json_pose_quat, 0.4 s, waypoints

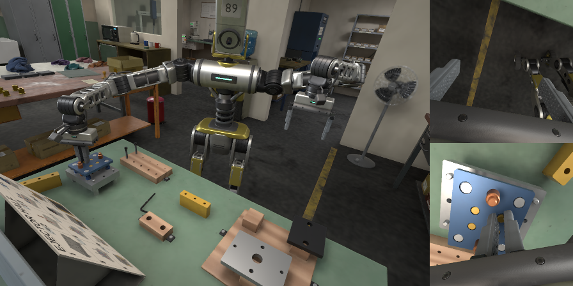R 535 -413 104, 0 0 -100, 23 -97 0, 9. L 365 340 292, 0 0 -100, -26 -97 0, 110. Base. Camera 1112 176 590, -87 -16 -47, -23 97 9
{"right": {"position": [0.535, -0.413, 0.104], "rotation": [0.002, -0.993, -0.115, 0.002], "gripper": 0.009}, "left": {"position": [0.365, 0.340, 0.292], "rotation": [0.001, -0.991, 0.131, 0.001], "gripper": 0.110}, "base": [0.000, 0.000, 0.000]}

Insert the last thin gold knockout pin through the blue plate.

{"right": {"position": [0.536, -0.414, 0.106], "rotation": [0.002, -0.994, -0.114, 0.001], "gripper": 0.024}, "left": {"position": [0.386, 0.344, 0.275], "rotation": [0.002, -0.991, 0.131, 0.001]}}
